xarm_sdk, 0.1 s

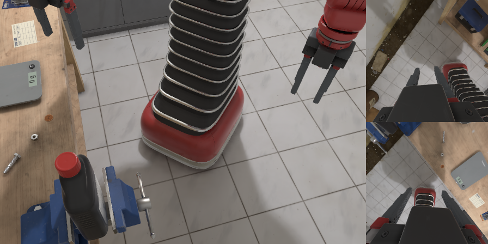R 685 15 1167, 0 0 -100, 0 -100 0, 80. L 533 533 1114, 11 -4 -99, -1 -100 4, 38. Camera 1101 551 1686, -52 -29 -80, -49 87 0
right.set_servo_cartesian([684.6, 15.0, 1166.5, 179.9, 0.2, 0.1])
right.set_gripper_position(850)
left.set_servo_cartesian([532.7, 533.2, 1113.9, 177.5, -6.2, -0.2])
left.set_gripper_position(408)

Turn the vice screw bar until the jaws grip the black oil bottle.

right.set_servo_cartesian([684.7, 14.7, 1166.4, 179.9, 0.1, 0.1])
left.set_servo_cartesian([580.5, 509.6, 1127.8, 173.6, -16.8, 0.6])
left.set_gripper_position(5)
